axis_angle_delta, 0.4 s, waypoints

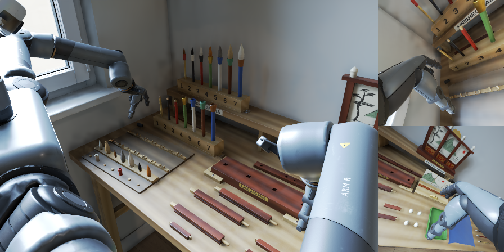R 538 -279 262, 0 0 -100, 100 0 0, 96, tips 17 -13 122, 29 106 123, 6 107 125, -18 107 121. L 484 591 143, -8 17 -98, -79 -62 -4, 70, tips 17 13 122, 29 -105 124, 6 -43 79, -13 -40 66. Base. Camera 113 -542 711, 41 77 -49, 87 -49 -5

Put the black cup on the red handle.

right position: 0.0 0.0 0.0; thumb: 0.0 0.0 0.0
left position: 0.3 0.8 -0.5; rotation: 0.81 0.56 0.16 1.5; gripper: 5.6; thumb: 0.0 -1.0 0.2; index: -0.2 1.5 0.1; middle: 0.0 -0.1 -0.4; ring: 0.0 0.0 0.0
base: 0.0 0.0 0.0
